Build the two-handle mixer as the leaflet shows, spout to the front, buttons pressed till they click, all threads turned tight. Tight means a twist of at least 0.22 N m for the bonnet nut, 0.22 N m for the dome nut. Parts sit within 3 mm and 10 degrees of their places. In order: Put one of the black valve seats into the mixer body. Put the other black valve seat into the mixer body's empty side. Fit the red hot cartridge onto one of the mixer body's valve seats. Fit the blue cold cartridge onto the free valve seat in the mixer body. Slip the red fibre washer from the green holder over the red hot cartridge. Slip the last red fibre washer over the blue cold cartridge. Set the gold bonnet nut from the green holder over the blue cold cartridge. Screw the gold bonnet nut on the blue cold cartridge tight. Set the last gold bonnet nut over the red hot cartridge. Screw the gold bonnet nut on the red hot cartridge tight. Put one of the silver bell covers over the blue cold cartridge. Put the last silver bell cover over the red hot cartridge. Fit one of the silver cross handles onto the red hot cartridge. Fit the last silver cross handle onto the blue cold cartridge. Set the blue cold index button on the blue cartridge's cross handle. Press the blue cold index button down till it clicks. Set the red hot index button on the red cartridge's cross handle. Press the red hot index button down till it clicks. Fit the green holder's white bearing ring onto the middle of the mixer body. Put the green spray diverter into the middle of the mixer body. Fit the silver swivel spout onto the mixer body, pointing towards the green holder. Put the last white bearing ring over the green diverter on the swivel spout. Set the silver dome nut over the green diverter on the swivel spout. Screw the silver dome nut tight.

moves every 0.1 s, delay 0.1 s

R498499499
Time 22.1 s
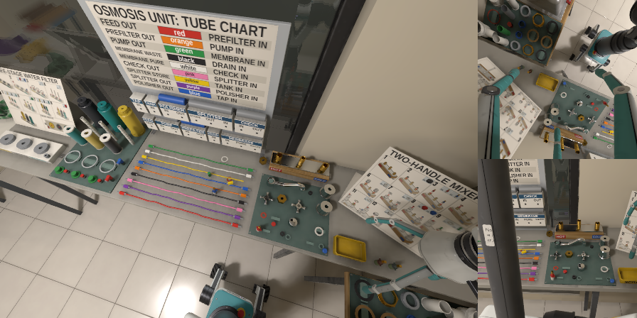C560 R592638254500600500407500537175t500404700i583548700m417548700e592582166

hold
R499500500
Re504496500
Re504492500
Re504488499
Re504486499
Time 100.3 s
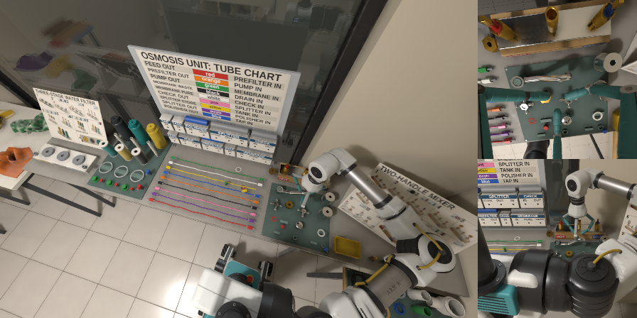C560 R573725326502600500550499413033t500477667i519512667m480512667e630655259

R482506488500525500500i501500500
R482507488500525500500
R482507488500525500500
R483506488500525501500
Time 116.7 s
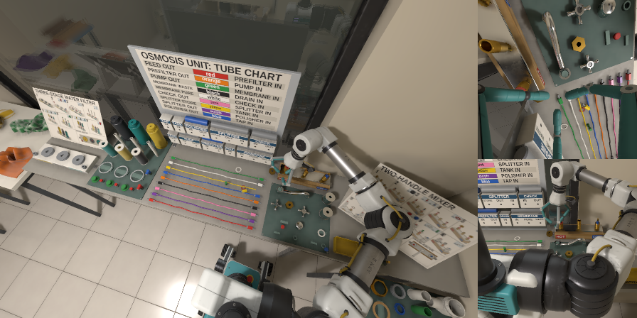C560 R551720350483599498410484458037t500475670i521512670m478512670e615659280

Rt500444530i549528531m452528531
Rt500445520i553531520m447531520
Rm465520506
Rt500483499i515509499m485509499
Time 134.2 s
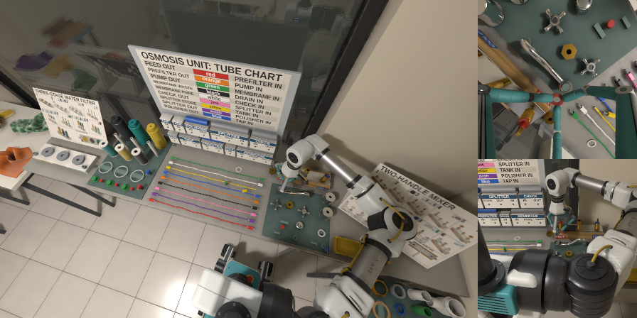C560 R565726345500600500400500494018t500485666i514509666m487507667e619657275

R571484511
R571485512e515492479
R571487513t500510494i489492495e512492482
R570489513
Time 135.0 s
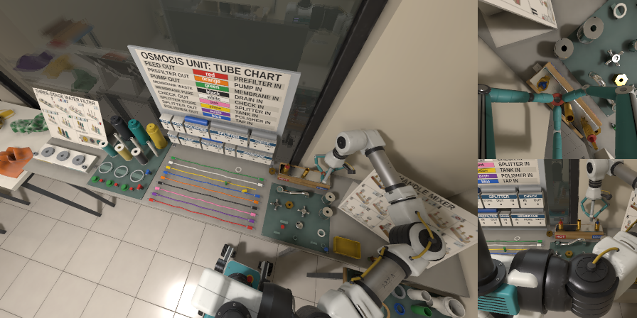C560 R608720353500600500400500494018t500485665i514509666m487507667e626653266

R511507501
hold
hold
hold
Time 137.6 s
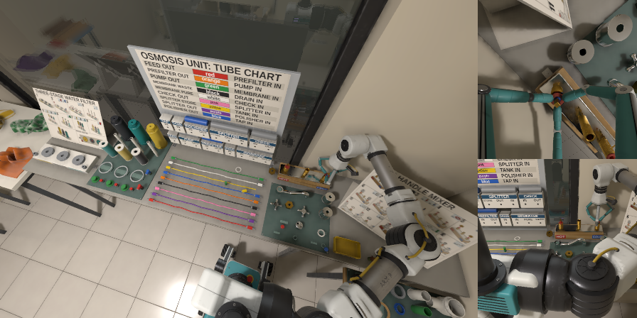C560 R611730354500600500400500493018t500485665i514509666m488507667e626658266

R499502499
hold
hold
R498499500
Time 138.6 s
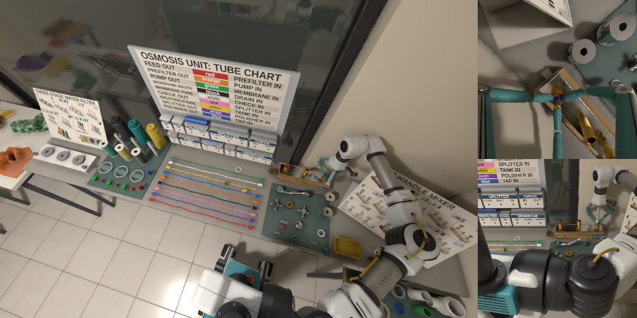C560 R611731354500600500400500493018t500485666i514509667m487507667e626658266

Rt500498500i501501500m499501500
Rt500497500i502501500m498501500
Rt500497500i503502500m497502500
Rt500496500i505502500m494503500
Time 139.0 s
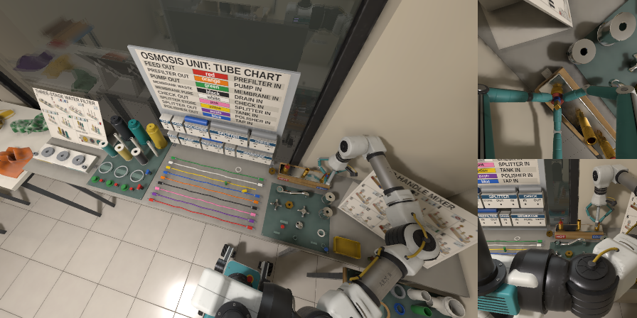C560 R611731354500600500400500493024t500482666i516510667m485509667e625658266

Rt500496501i505502500m495503500
Ri503501500
Rt500498501
Rt500499501
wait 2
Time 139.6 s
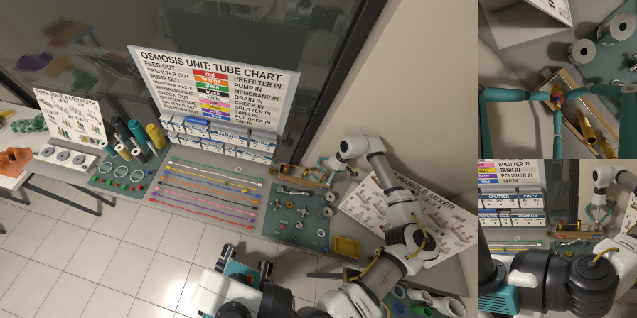C560 R611731354500600500400500493033t500477667i520511667m481511667e625658266

hold
R499488499
R498478499
R496470498500499500500
R493471494500498500500
R482476484500495500500
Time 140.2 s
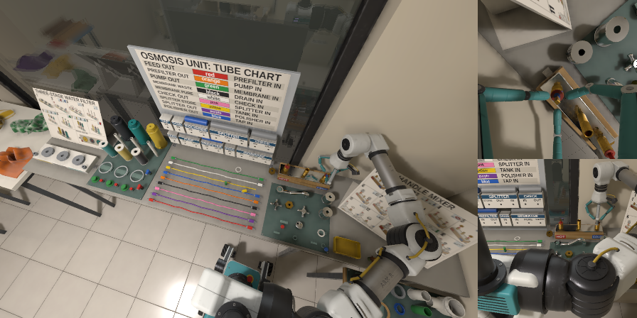C560 R610725354500600500400500492033t500477667i520511667m481511667e626655266

R471483473500493500500
R462489466500491500500
R461494465500491500500
R467497471499492500500
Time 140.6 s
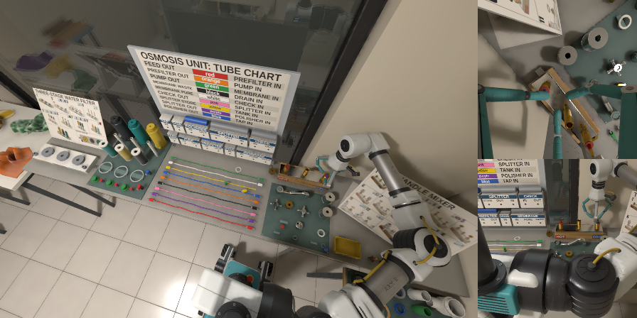C560 R602720346500600501401501485033t500477667i520511667m481511667e629654260

R475499478499494501500
R485500487
hold
hold
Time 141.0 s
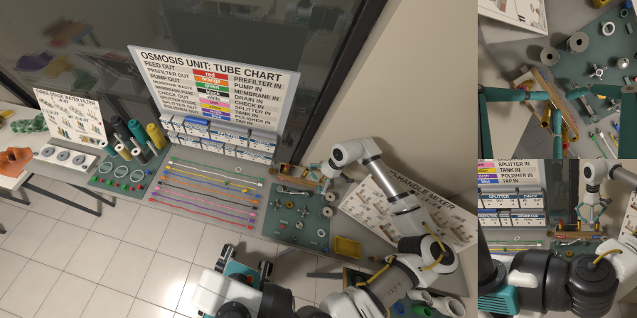C560 R594720340500600500402500478033t500477667i520511667m481511667e630654258

hold
hold
Rt500497504i502501504m497502504
Rt500481519i515509519m484509519
Rt500454530i538522531m461522531
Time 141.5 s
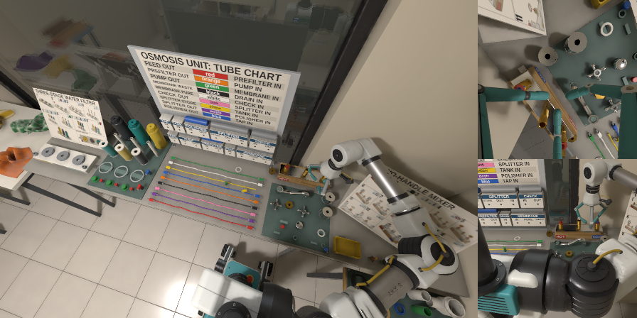C560 R594720339499600500402499478037t500475670i522512670m479512670e630654258

Rt500439526i547528527m453527527
Rt500451512i540523513m460523513
Ri527515502m474515502
Rt500491499m487508499
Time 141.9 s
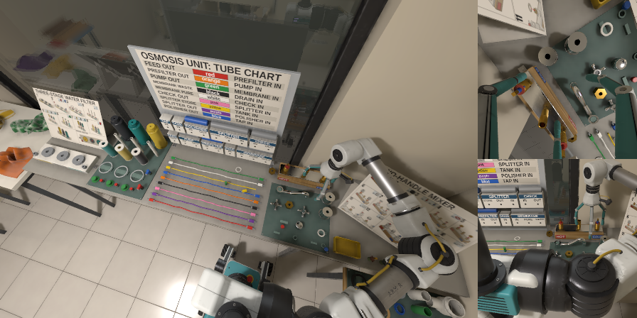C560 R594720339499600500402499478162t500409700i574543701m426543701e630654258

hold
hold
R495498498t500506500i495497500m504497500
R492499496t500512500i490495500m509494500
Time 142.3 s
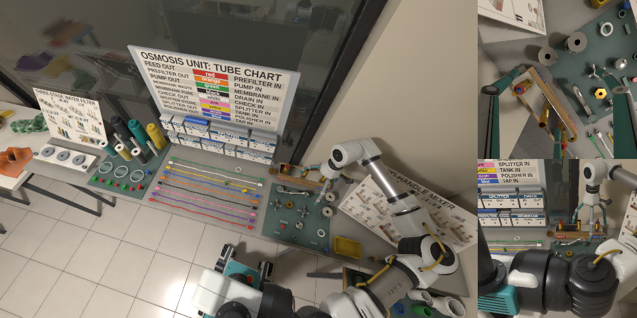C560 R594720339499600500402499478172t500408700i581546700m420546700e630654258

R486499493t500512500i490495500m510494500
R482500490t500511499i491495499m509495499
R478500487t500512500i491495500m509495500e501498498
R474501485t500512500i491495500m510495500
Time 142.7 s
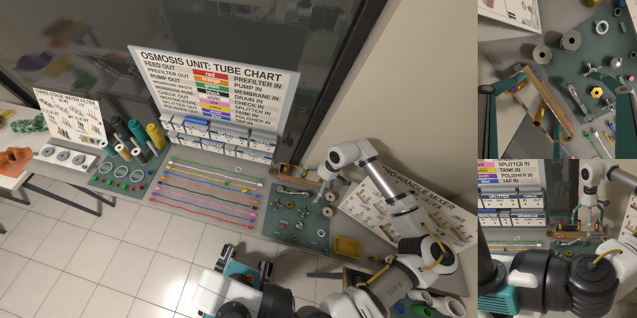C560 R589720337500600500402500478145t500423699i569540700m431539700e630654258

R472501484t500513500i490494500m510494500
R470502484t500512500i491495500m510495500
R471503484t500512500i491495500m510494500
R471505484t500513500i490494500m510494500
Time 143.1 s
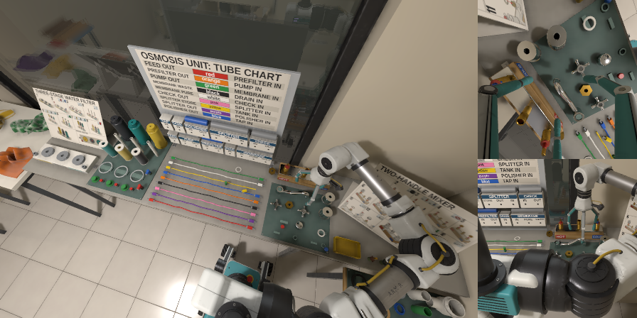C560 R580721332500600500402500478116t500439699i557533700m444533700e630654258

R471506484t500512500i491494500m510494500
R471507484t500512500i490494500m510494500
R472509485t500512500i490494500m510494500
R473511485t500512500i490494500m510494500
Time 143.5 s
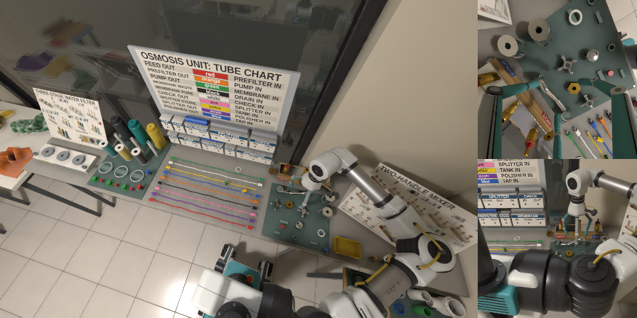C560 R572723327500600500402500478086t500455699i545526700m456525700e629655260

R475513486t500512500i490494500m510494500
R477515487500500499500t500511500i489494500m510494500
R481517490t500505500i489494500m511494500
R486518493i498499500m502499500
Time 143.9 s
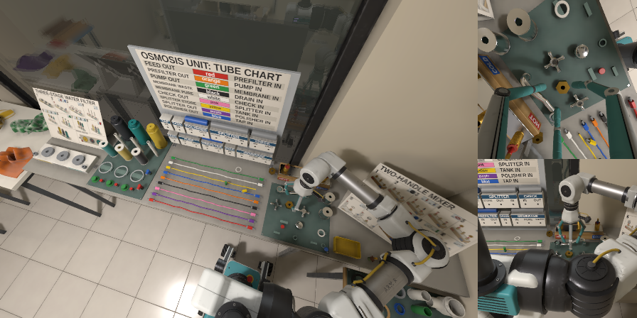C560 R564729323501600500402501478055t500468699i531518700m471517700e628657262

R491517495t500508498i492496498m508496498
R495514497t500502500i497499500m502499500
R497511498t500503500i494497499m506497499
R498508499t500496501i499499501m500500501
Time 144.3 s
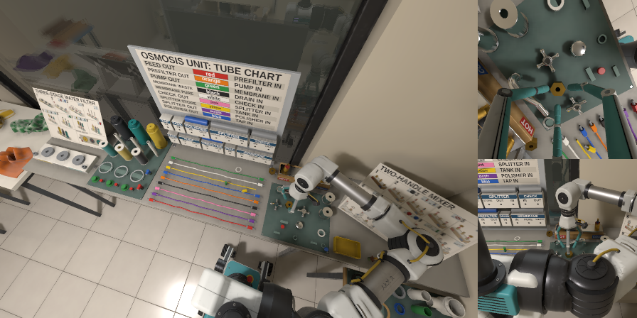C560 R562734322501600500402501478046t500472699i526515699m475515699e628660263

hold
hold
hold
hold
R499506499500499500500
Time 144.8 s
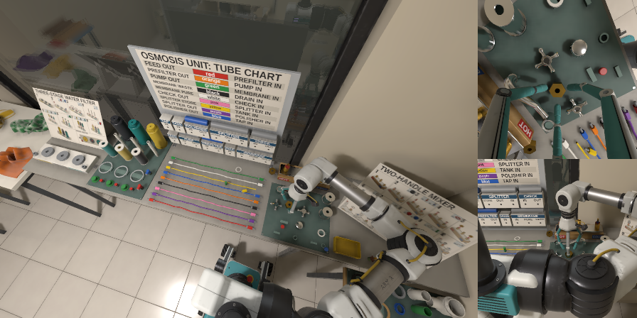C560 R562735322500600500402500478048t500469699i526515700m474515700e628661263

R500512498
R500517498
R500516499
R499511499
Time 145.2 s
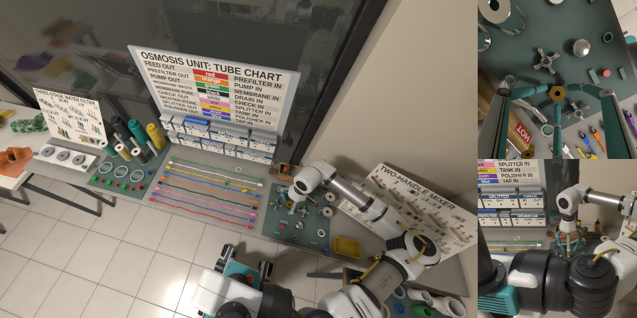C560 R563740322500600500403500477048t500469699i526515700m474515700e628663262

hold
hold
hold
Rt500505500i495497500m504497500
hold
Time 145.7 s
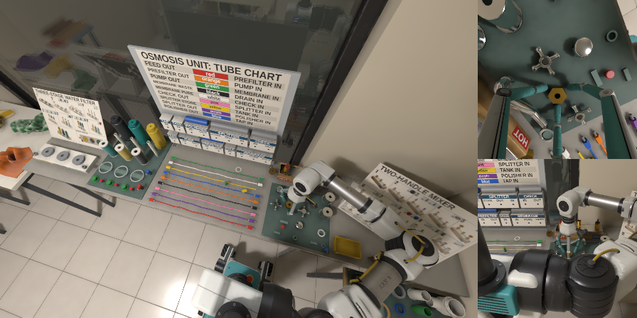C560 R563741322500600500403500477048t500469699i526515700m474515700e628664262

Ri495497500m504497500
Rt500504500i495497500m505498500
Rt500504500i495497500m505498500
Rt500504500i495497500m505498500
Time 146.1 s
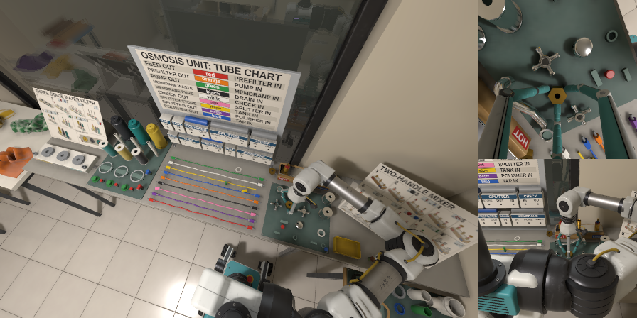C560 R563741322500600500403500477034t500476699i520511700m479512700e628664262

Rt500504500i499500499m500500499
Rt500503499i494497498m505497498
Rt500508498i487493496m512493496
Rt500512496i481489493m519489494
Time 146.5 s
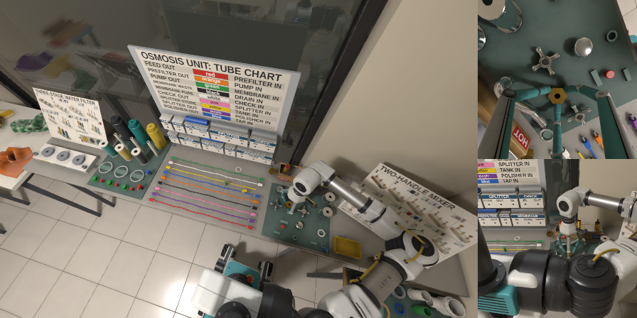C560 R563741322500600500403500477031t500478699i518510700m480511699e628664262

Rt500513496i481489493m520490493
hold
hold
hold
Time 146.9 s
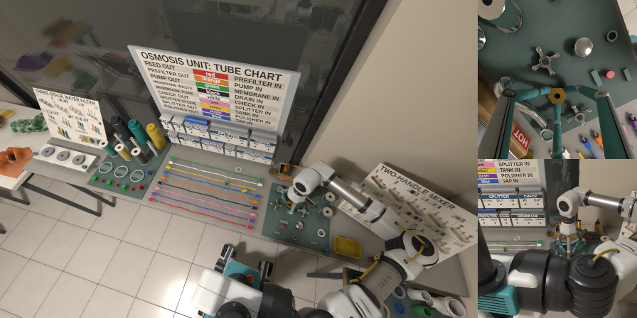C560 R563741322500600500403500477030t500479699i518510700m481511699e628664262

R500486500500498500500
R503473502500496500500e503486496
R514458510500492500500e505479493
R526452518500488500500e505477492
R538452527500485500500e505479492
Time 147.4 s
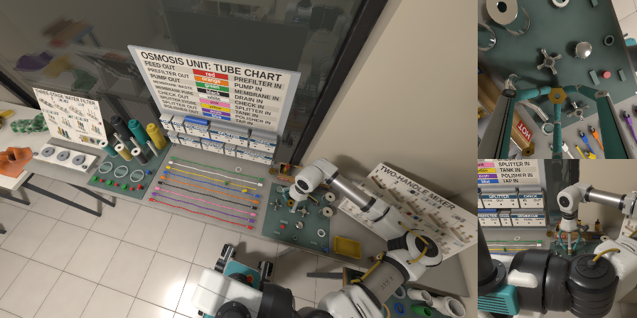C560 R567731324500600500405500470030t500479699i518510700m481511699e629659261

R545456531500483500500
R549461533500482500500
R552464535500482500500
R553467536500482500500
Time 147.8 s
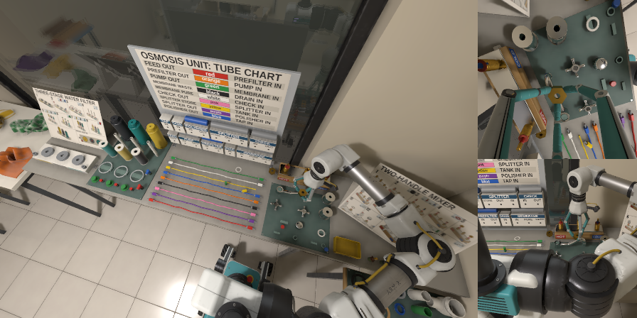C560 R582718334500600500412499452030t500479699i518510700m481511699e629653259

R555471537500481500500
R555477538501480499500
R555483537501480499500
R548496533501481499500
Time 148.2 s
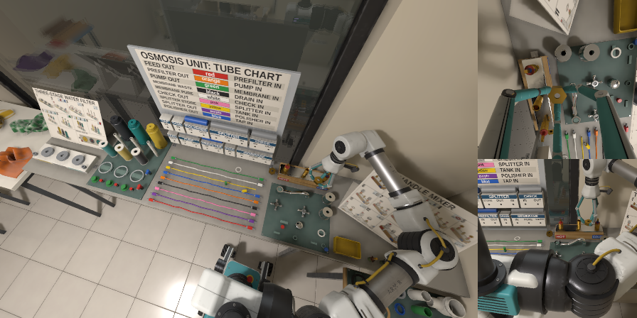C560 R601710347499600499424499435030t500479699i518510700m481511699e627650263

R539507526501483499500
R524516516501488499500
R512519507501493499500
R504514502
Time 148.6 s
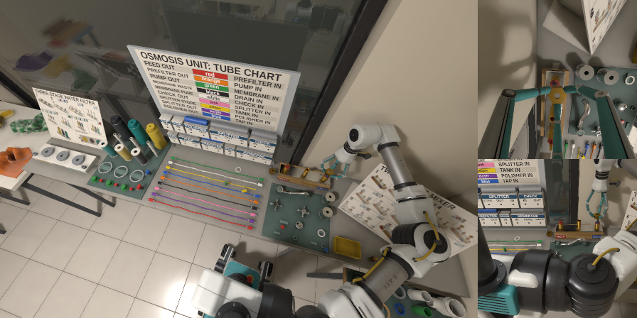C560 R611713353499600500435499424030t500479699i518510700m481511699e625651266

R500507500
hold
hold
hold
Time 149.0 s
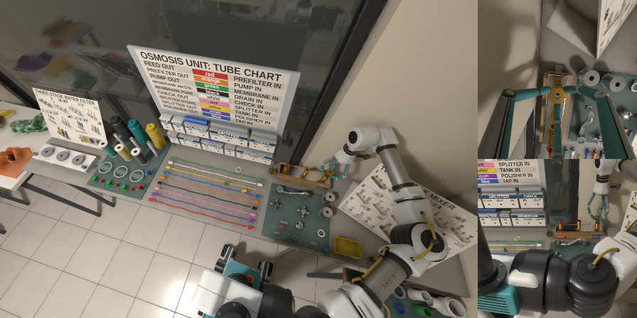C560 R611716354500600500436500423030t500479699i518510700m481511699e625652266

hold
R498501499
R498502499
R499504499
R499504499
R499503499i481491493m519491494
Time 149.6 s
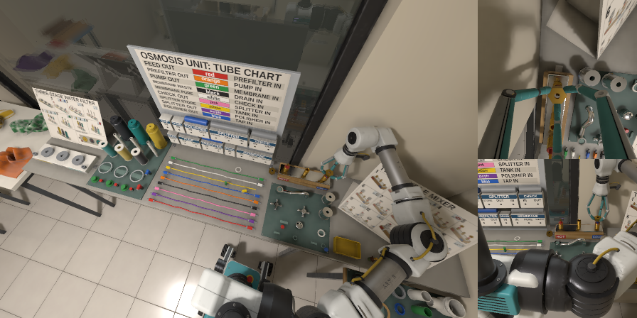C560 R611717354500600500436500423030t500479699i518510700m481511699e625653265

R498503499
R498503499
R498505499
R499506499
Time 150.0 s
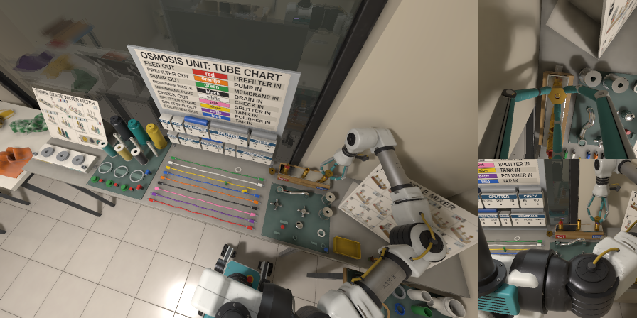C560 R611719354500600500436500423030t500479699i518511700m481511699e625653265

R499506499
R499506499
R499505499
R498505499
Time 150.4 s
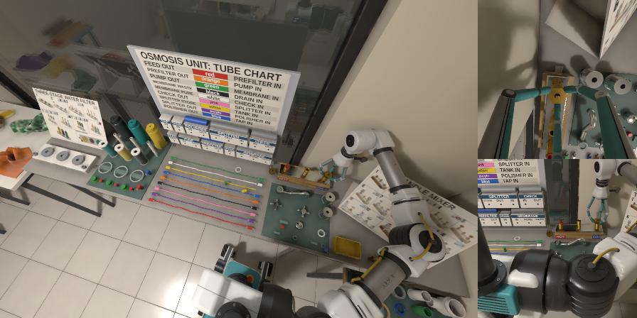C560 R611721353500600500436500423030t500479699i518511700m481511699e626655265

R498504500
R498503500
hold
R498500499
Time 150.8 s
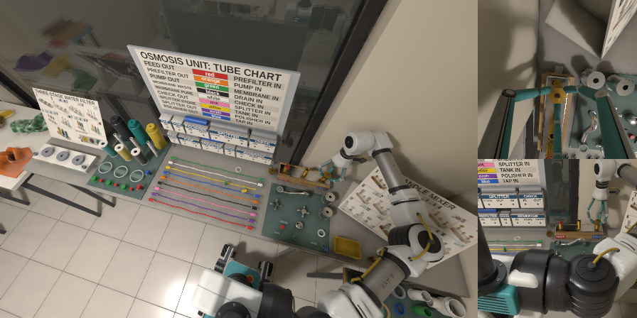C560 R611723354500600500436500423030t500479699i518510700m481511699e626655265

hold
hold
R498500499500501500500
R498500499500507500500
R498500499500514500500
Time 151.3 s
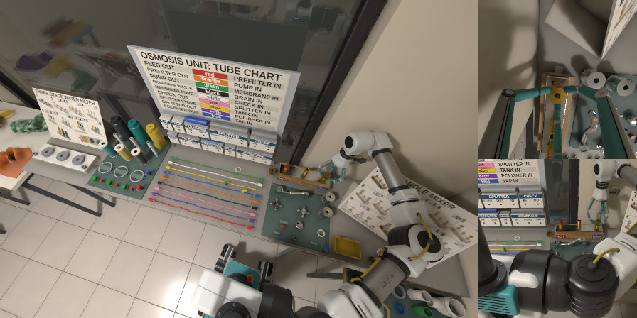C560 R611723354500600500434500424030t500479699i518510699m481511699e626655265

R498501499500520500500
R498501499500523500500
R499501499500523500500
R499500499500523500500i480492493m517490494
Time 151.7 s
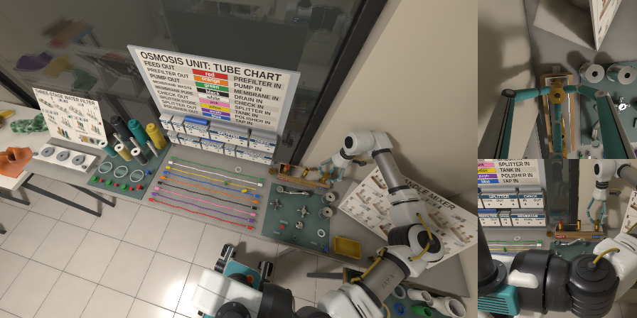C560 R611723354500600500417500444030t500479699i519510699m482512699e626656265

R499501499500523500500
R498501499500524500500
R498501499500524500500
R498501499499524500500
